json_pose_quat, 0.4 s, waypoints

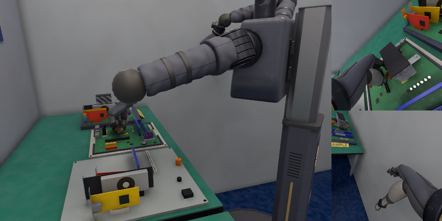R 461 -352 293, 0 0 -100, 100 0 0, 96, tips 15 -12 123, 21 106 124, 4 106 125, -13 107 122, -28 104 102. L 519 314 40, 1 0 -100, -68 -73 -1, 0, tips 4 -41 123, 26 -58 126, 6 -45 70, -10 -41 63, -22 -41 56. Base. Camera -202 921 388, 59 -76 -29, -80 -60 -3
{"right": {"position": [0.461, -0.352, 0.293], "rotation": [0.000, 0.707, 0.707, 0.000], "gripper": 0.096, "thumb": [0.015, -0.012, 0.123], "index": [0.021, 0.106, 0.124], "middle": [0.004, 0.106, 0.125], "ring": [-0.013, 0.107, 0.122], "little": [-0.028, 0.104, 0.102]}, "left": {"position": [0.519, 0.314, 0.040], "rotation": [0.002, -0.931, 0.365, -0.003], "gripper": 0.000, "thumb": [0.004, -0.041, 0.123], "index": [0.026, -0.058, 0.126], "middle": [0.006, -0.045, 0.070], "ring": [-0.010, -0.041, 0.063], "little": [-0.022, -0.041, 0.056]}, "base": [0.000, 0.000, 0.000]}

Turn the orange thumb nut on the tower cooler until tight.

{"right": {"position": [0.460, -0.353, 0.293]}, "left": {"position": [0.519, 0.312, 0.040], "rotation": [0.000, -0.931, 0.366, -0.002], "gripper": 0.009, "thumb": [0.010, -0.030, 0.124], "index": [0.020, -0.065, 0.126], "ring": [-0.010, -0.041, 0.062], "little": [-0.021, -0.041, 0.055]}, "base": [0.000, 0.000, -0.001]}
